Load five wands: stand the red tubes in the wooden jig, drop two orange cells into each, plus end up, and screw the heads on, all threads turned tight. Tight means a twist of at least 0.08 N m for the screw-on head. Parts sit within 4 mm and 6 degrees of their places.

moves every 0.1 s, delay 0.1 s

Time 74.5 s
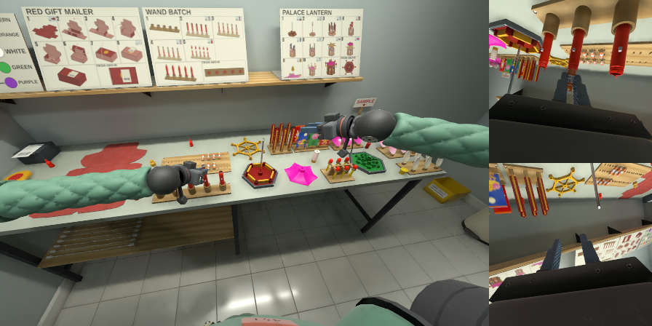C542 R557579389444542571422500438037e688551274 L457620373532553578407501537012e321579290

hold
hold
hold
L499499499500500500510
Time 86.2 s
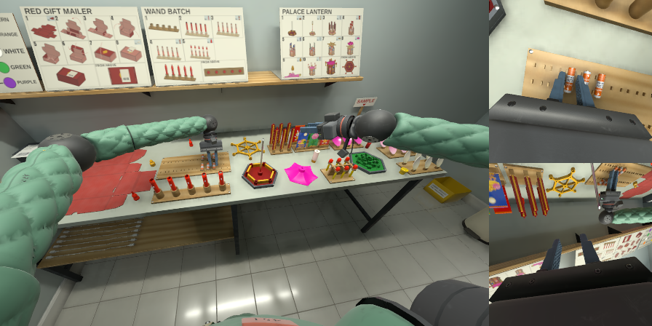C542 R557579388444542571422500438037e688551273 L458648411506590458401500486021e372572341

L499500499500500500479
hold
hold
hold
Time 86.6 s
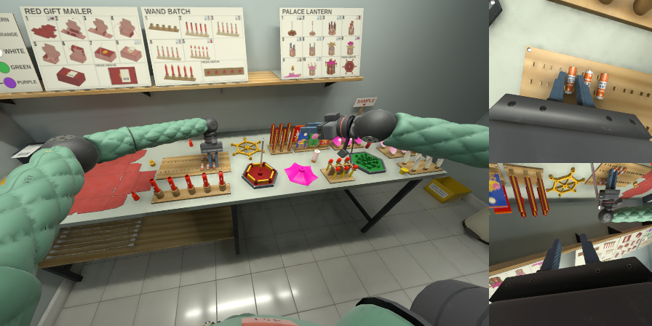C542 R557579388444542571422500438037e688551273 L458650411506590458401500486015e373573341

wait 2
L499497498
L499489498
L499478498501500500500
L499464497502500500500e498484501
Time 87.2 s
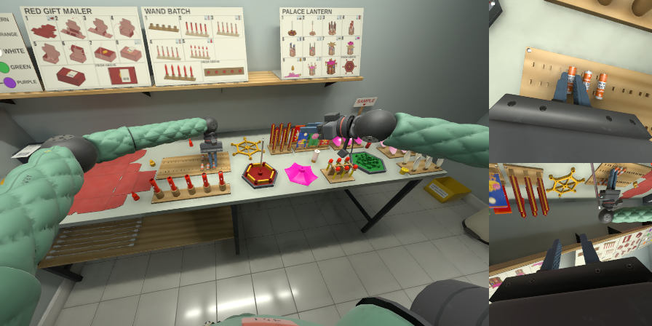C542 R557579388444542571422500438037e688551273 L458649411506590458401500486012e372573341

L496458491505502498500e488478496
L491462481513506496500
L485468470521509494500
L481472460527512493500
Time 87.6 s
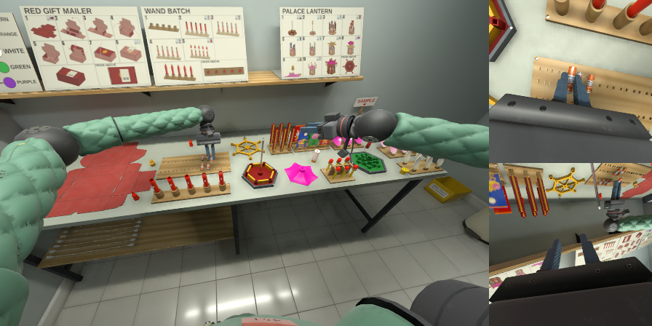C542 R556579388444542571422500438037e688551272 L457633407507594467401503490012e363564337

L479473456531514493500
L478473453534515494500
L478472453534515496500
L480473456532514499500e455496441
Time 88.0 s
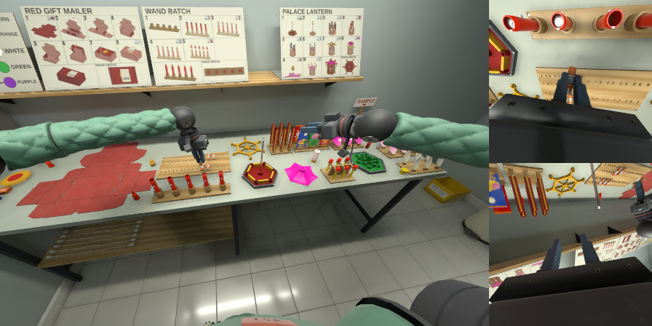C542 R557578388444542571422500438037e688551273 L448622390513599509402512514012e336559314

L483476461528512500500e464498446
L487484470521509500500e474502457
L491494480514505501500e483503472
L495506491507502501500
